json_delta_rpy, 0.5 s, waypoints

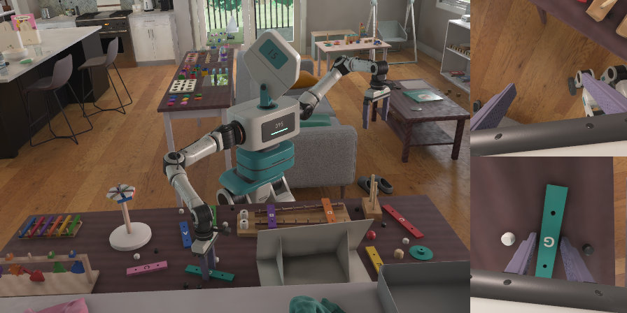R 417 -601 755, 0 0 -100, 54 -84 0, 47. L 375 399 1049, 0 0 -100, 0 -100 0, 128. Base. Camera 1483 -1178 1830, -74 51 -45, 59 80 -7

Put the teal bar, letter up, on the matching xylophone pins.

{"right": {"position": {"x": 0.0, "y": 0.0, "z": 12.0}, "rotation": {"roll": 0.0, "pitch": 0.0, "yaw": 0.5}, "grip": 0.00}}
